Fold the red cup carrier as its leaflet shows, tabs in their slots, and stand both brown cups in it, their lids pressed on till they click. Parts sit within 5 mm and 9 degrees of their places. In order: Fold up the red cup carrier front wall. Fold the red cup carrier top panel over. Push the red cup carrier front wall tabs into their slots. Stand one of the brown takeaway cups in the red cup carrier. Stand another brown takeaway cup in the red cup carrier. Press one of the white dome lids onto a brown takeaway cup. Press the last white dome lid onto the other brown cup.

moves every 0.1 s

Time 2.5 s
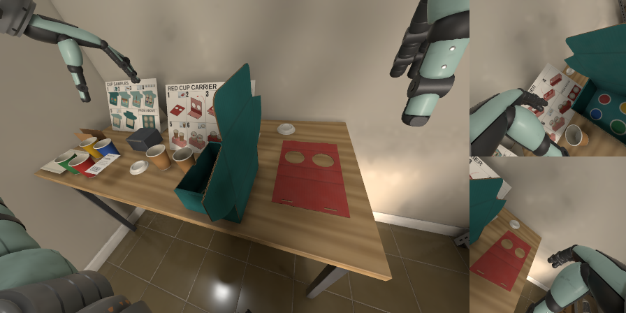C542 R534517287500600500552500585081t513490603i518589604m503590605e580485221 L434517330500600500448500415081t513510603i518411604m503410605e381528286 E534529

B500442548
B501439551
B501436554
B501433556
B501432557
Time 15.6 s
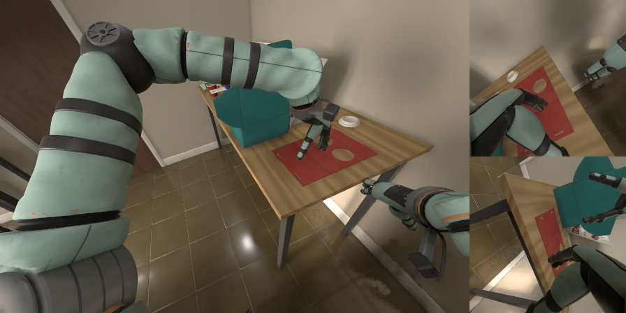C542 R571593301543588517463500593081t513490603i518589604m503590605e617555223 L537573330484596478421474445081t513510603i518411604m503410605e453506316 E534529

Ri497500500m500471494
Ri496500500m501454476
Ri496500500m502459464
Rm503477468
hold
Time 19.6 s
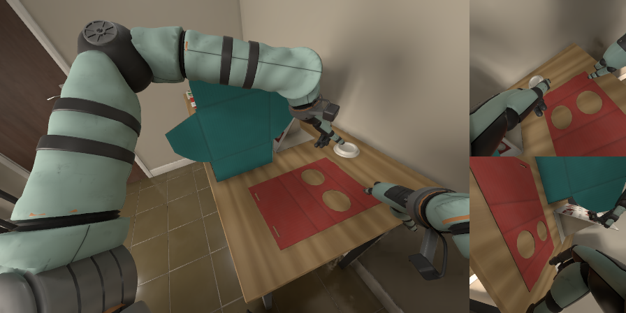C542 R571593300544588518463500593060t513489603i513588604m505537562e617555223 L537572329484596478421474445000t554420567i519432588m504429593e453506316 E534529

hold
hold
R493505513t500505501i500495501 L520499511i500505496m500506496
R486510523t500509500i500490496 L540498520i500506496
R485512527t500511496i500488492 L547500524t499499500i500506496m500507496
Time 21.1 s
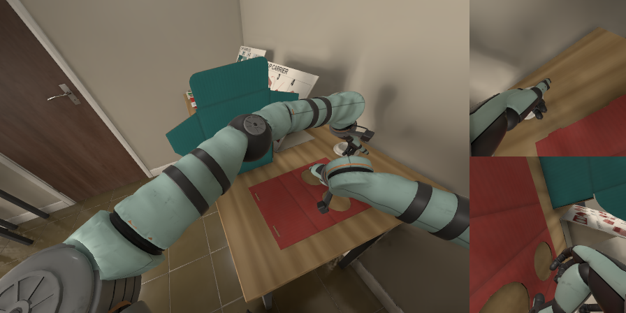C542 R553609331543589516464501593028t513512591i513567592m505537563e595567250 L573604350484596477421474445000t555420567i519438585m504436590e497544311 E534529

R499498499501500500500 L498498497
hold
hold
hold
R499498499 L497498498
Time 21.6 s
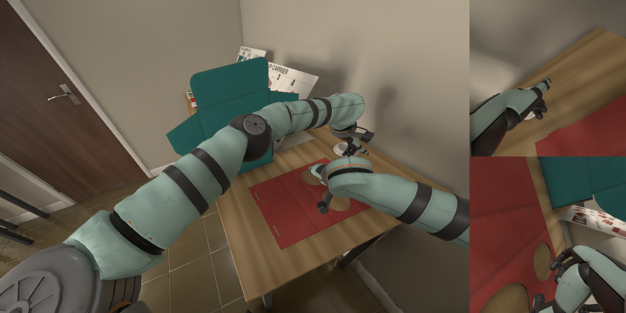C542 R553609332543589517464500593028t513512590i513567592m505537563e595567250 L573604350484596478421474445000t555420567i519438585m504436590e497544311 E534529

hold
L497498498
R499498500
hold
hold
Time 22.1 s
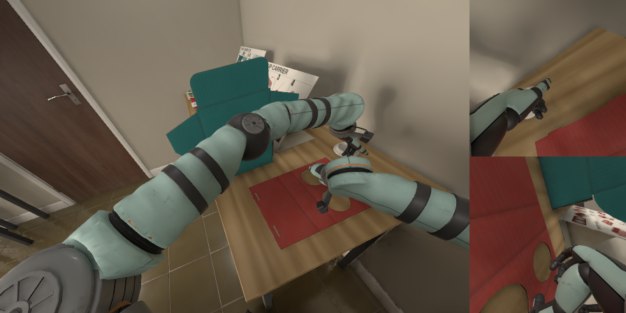C542 R553609332543589517464500593028t513512590i513567592m505537563e595567250 L573604350484596478421474445000t555420567i519438585m504436590e496544312 E534529

R499504498t500504500i500495500 L497505497
R499509497 L496512496
R500511497i501495500 L495514496
R500510498t501503500i501495500 L495513497
R499506499i501495500 L497507497
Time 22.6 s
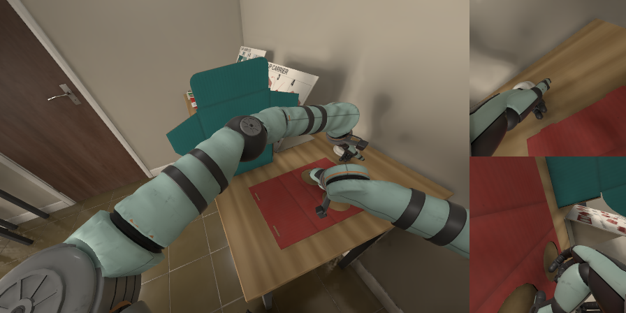C542 R553613331543588517464500593022t513515590i514562592m505537563e594570249 L571609349484596478421474444000t555420567i519438585m504436590e495546313 E534529

Ri501495500
Rt500497500i501495500
R500502498i501495500
hold
Ri501495500
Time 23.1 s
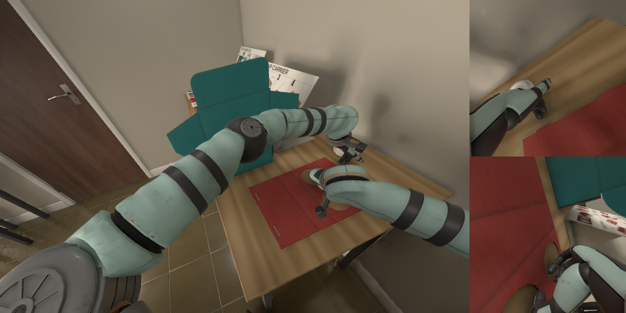C541 R553614332543588517464499593020t513515590i514558591m505537563e594570250 L571611349484596478421474445000t555420567i519438585m504436590e495546313 E534529

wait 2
Ri500496501
Ri500496501
Ri500496501
Rt500499500i500496500
Ri501495500
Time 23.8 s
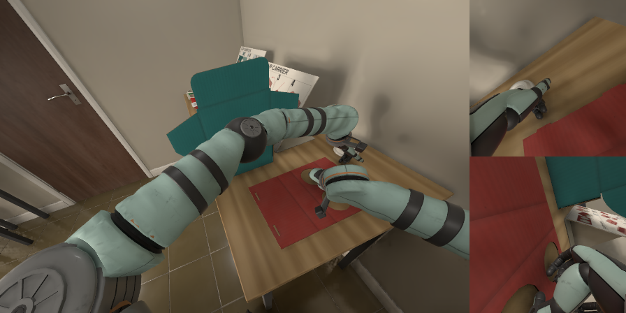C541 R553614332543588517464500593019t513513590i515553591m505537563e594570250 L572611349484596478421474445000t555420567i519438585m504436590e495546313 E534529

hold
Ri500496501
Ri500496501
Rt500502500i500499500m500500499
Rt501506499i501496498m500500497
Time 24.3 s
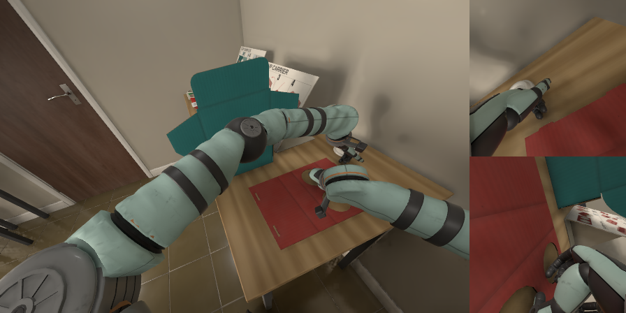C541 R553614332543588517464500593017t513514590i515550591m505537562e594570250 L572611349484596478421474445000t555420567i519438585m504436590e495546313 E534529

Rt501507499i501495498
Rt500503499i500497499m500500497
Rm500500497 L499499499
Ri501495498
R501499500
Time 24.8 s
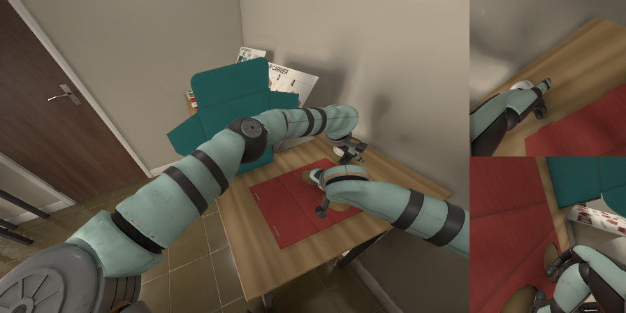C541 R553614332543588517464500593016t513515591i515551591m505537558e594570250 L572611349484596478421474445000t555420567i519438585m504436590e495547313 E534529

R501492499
R500485499 L497498499
R499481499t501503500i501495499
R499484499m500500498 L494497496
Rt500503499 L488498494
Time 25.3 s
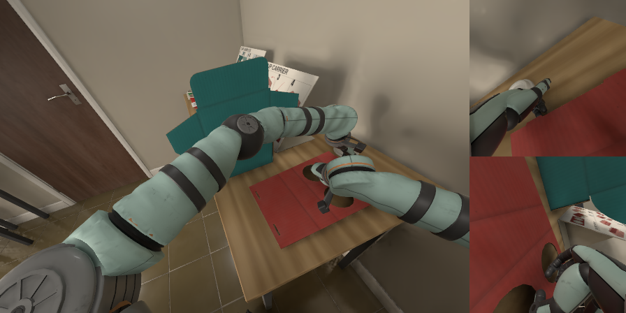C542 R553607331543588517464500593014t514517591i516550592m505537557e595566250 L570611348484596478421474445000t555420567i519438585m504436590e493545314 E534529

Ri501495497m500500498 L484498494
Rm500501498 L483498494
L487499494
L494498496
hold
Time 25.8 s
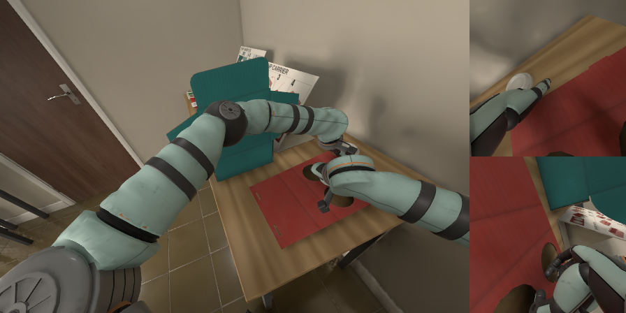C542 R553607331543588517464500593014t514517591i516550592m505538554e595566250 L564611346484596478421475444000t555420567i519438585m504436590e486539318 E534529

hold
L499499499
hold
hold
L499499499
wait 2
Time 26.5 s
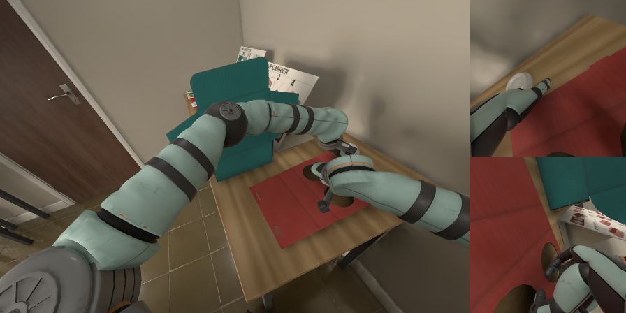C542 R553607331543588517464500593014t514517591i516550592m505538554e595566250 L564611346484596478421474445000t555420567i519438585m504436590e486539318 E534529

L499498499
hold
Rt500501500i500496498
Ri500498499
Rt500499500i500501500
Rt500498500i500502500
Rt500497500i500503500
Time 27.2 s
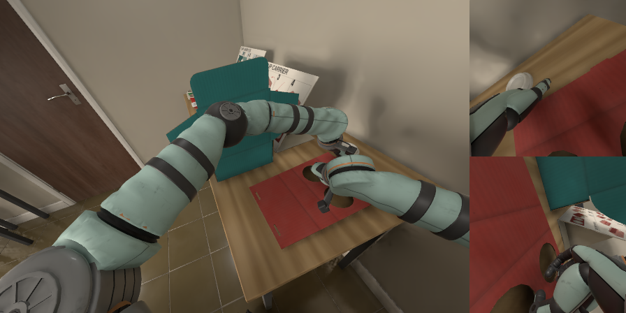C542 R553607331543588517464500593016t514516591i516551592m505538554e595566250 L564611346484596478421474445000t555420567i519438585m504436590e486539318 E534529

Rt498494500i499511500m500499503
Rt499491504i498513500m500499506
Rt500488509i498518504m500499506
Rt500486512i498520511m500500505
Rt501483508i499520512
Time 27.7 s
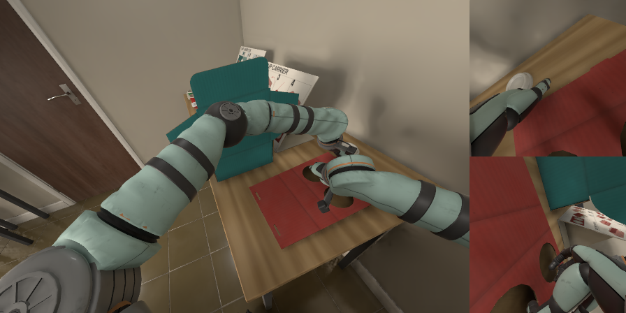C542 R553607331543588517464500593040t513502601i513572598m505536561e595566250 L564611346484596478421474445000t555420567i519438585m504436590e486539318 E534529

Rt501489503i500515507
Rt500494500i501505501
Rt499497499i500503499
Ri500503499
R499497498t500502501i500501500
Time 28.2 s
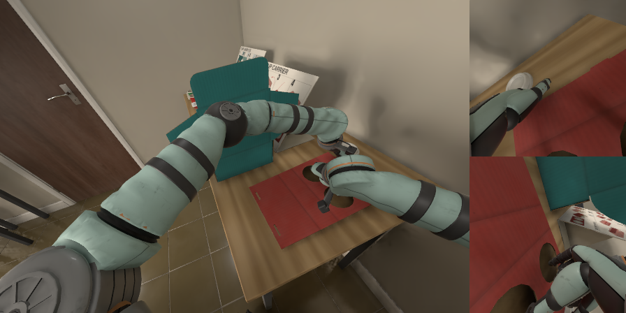C542 R553607331543588517464500593060t513489603i513586605m505537562e595566250 L564611346484596478421474445000t555420567i519438585m504436590e486539318 E534529

R498489496502500498500t500505502i500497501
R498480494503500495500t500511503i500489503m500500499 L500498499
R508483496504500492500t500501500i500499500m500500501 L500498498500501500500
R520493500504500491500t500499500 Le505502497
R522504501503500492500m500500501 L500499499
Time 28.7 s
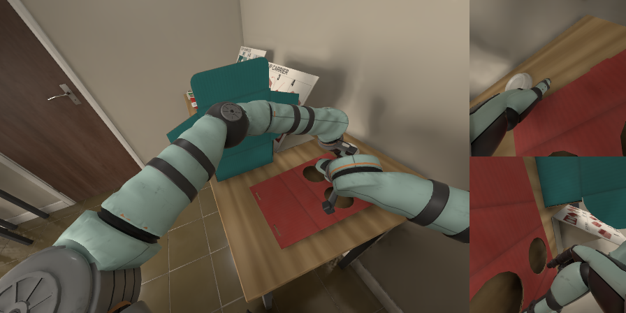C542 R556601330551583521463498593050t513496605i513580606m505537562e597564249 L565611346484596478420474445000t555420567i519438585m504436590e487539318 E534529

R517513501502500494500
R510518501501500496500
R504519500e499509499 L499498499
R500518499i500505499e498508500 L500497499i500501500
R500516499
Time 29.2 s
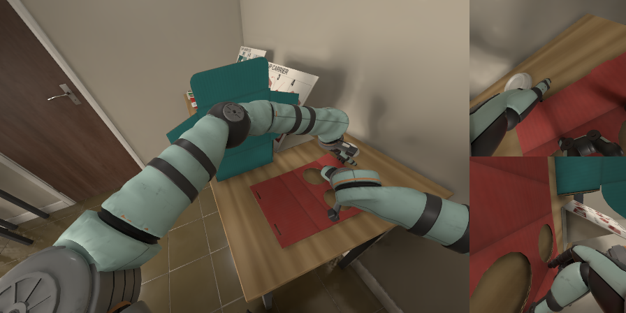C542 R563610332557578524463498593053t510493604i511581606m505537563e598568247 L565611346484596478421474445000t555420567i519436587m504436590e488540318 E534529

R500511499i502506498 Li500503498
Rt505501501 Li500504497
R501506499t507501501i504505499
Rt508501501i505505499 Li500505496
R501506499t509501501i506505499
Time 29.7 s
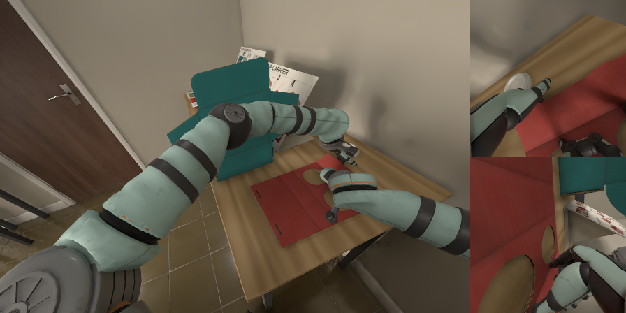C541 R563612332558578524464498593054t507493604i509584605m505537563e598569247 L565611347484596477421474445000t555420567i519437587m504436590e488540318 E534529

Rt511501501i507505499 L497494498i500505496
Rt512502501i508505499 L492491495501501500500
Rt513502501i508506499 L490489495
Rt513502501i508506498 L489489495500501499500i500505497
Rt514502501 L488490495
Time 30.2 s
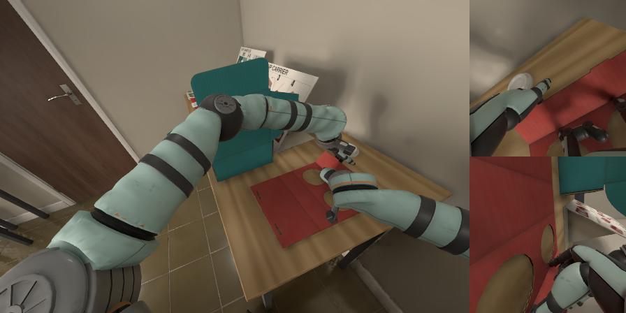C541 R563611332558578524464498593055t508493604i512585605m505537563e598569248 L562608345484596478420474446000t555420567i519437585m504436590e484535320 E534529

Ri507504499 L488492495i500506497
Rt515502501i507504498 L491494496
Rt515502501i507504498 Li500505498
Rt516502501i507504498 Lm500502499
Rt516502501i506504498 Li499505499
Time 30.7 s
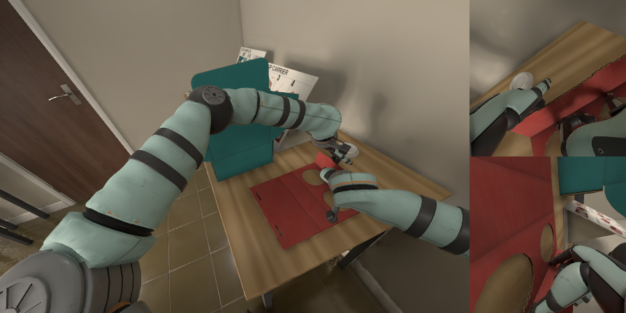C541 R563611332558578524463498593055t509494604i513586605m505537563e598569248 L559606344484596478420474446000t555420567i520439584m504435591e480532321 E534529

R500499500500500500500t517502501i506504498
Rt517502500i506505497 Lm500502499
Rt515502500i505505498 L498499500i500503499
Ri503503498 Lm500499500
Rt512503500i502502499 Li500501499
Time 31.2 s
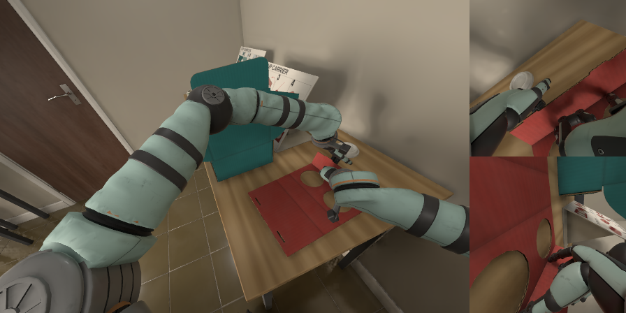C541 R563610332558578525463499593058t516493604i519589603m505537563e598568247 L558606344484596478420474446000t555420567i519441584m504437590e480532320 E534529

R499499499500500500500t511503500i500501500 Li500501500
Rt510503500i499499500
Rt508503500i497498501 Li500501500
R500500499t506503501i496496502 Li500501499
R499498499500500500500i496496502
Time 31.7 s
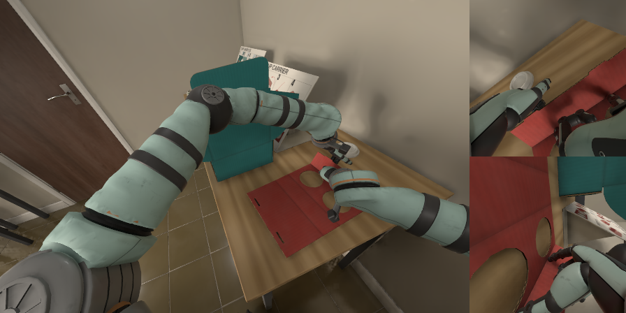C542 R562610332558577524462500592058t518493604i519590603m505537563e598567247 L558606343484596478420474446000t555420567i519440585m504436590e480531320 E534529

Rt504503501i495495502 Li500501499
Rt502502500i496494501
Rt501502500i496494501 Li500501499
Rt499501500i496495501 Li500501499
Rt498500500i496497501 L502502500500499500500
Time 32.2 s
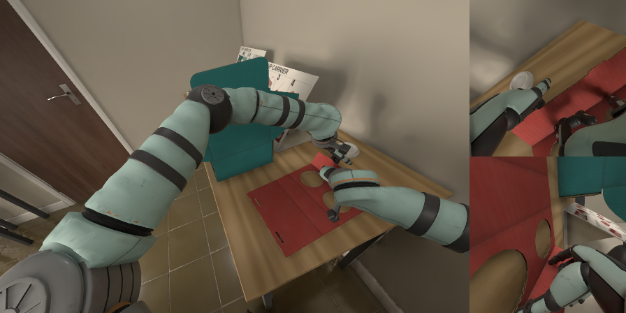C542 R562609332558577525461500592055t519494605i514586605m505537563e598567247 L558606343484596478420474446000t555420567i519438585m504436590e480531320 E534529

Rt497500500i496497501 L508507503500498500500
Rt497499500 L512512504500498500500
R501499499t497499500 L512514503i500501500
R501497499500501502500t497499500i501501500 L508510502
R501494499500502502500t498499500i503503500 L502503500i500499501
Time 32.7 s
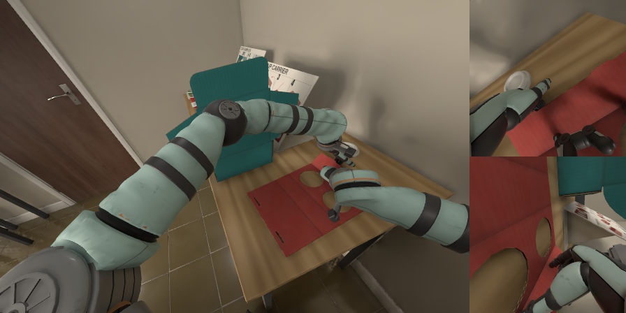C542 R563609332558578524462500592055t515493604i510583605m505537563e598567247 L563612345484596477421473445000t555420567i519440584m504436590e486539318 E534529

R490493494
R473496487 Lm500500501
R464498483500499500500
R461498481
R464500483
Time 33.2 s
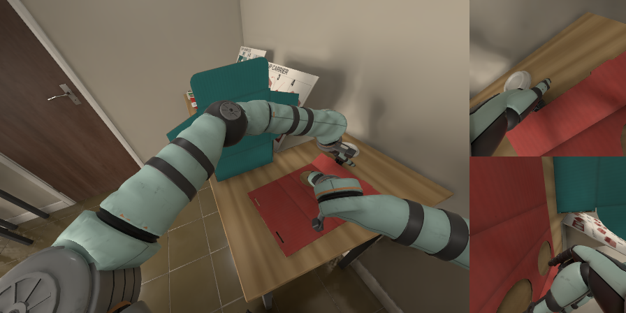C542 R549608325557579524462499593056t513492604i513585605m505537563e594569250 L564612346484596478421474444000t555420567i519439585m504436590e486539318 E534529

R470504486500500500500 L498500498
R479509490e490507505 Lm500501500
R489513494
R496511497 L495493497500500500500
L490483496501499499500
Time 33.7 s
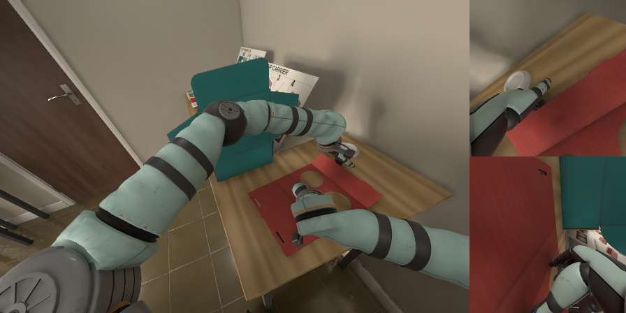C541 R540612320557578525462498593056t507492603i510585605m505537563e589573253 L563611345484596478421474444000t555420567i519439585m504437590e485538319 E534529

R501506499t507500501 L487477495502499497500
Rt509500501i504502500 L485476494502500497500
Rt511500501i506502500 L483477494502500497500
Rt512500501 L482478494502500496500e479475501
Rt514500501i507501501 L481479493502500497500
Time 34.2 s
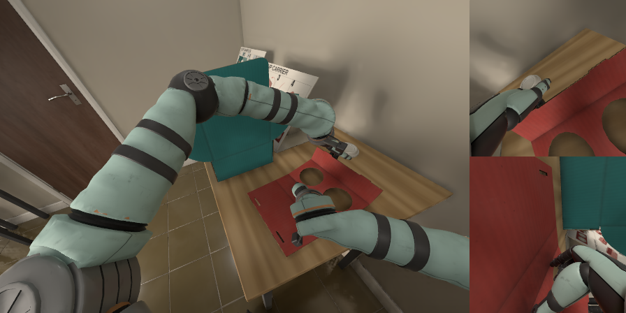C541 R540612320557578525462498593056t506493604i510586604m505537563e589573253 L555599342491598483420483443000t555420567i519438586m504436591e474523321 E534529

Rt514499501 L479480493502499498500i500502499m500501499
Rt516499501i508501501 L477482493502499497500
R501506500499500501500t516499500 L476485492
Rt517499500 L474488492501500498500m499504499
Rt518499500i507501500 L473491492m499505499
